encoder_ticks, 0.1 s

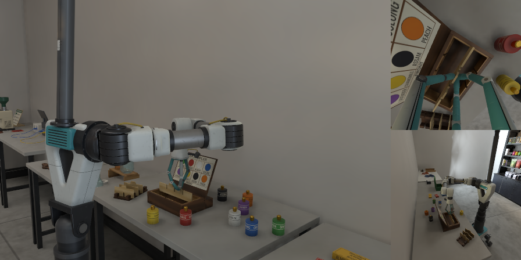R joints 97 39 -95 99 -88 82 71, 522 -78 98, 3 7 -100, -98 19 -2, 1, tips 0 -8 199, 4 4 199, -4 4 199. Torso joints 308. Base. Camera -657 -987 610, 81 56 -16, 57 -82 1
3149,2492,971,3174,1045,2986,2855,1,0,-8,199,4,4,199,-4,4,199,308,0,0,2048

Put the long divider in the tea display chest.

3136,2498,967,3182,1031,2968,2858,9,0,6,193,-12,-7,191,11,-7,191,308,0,0,2048
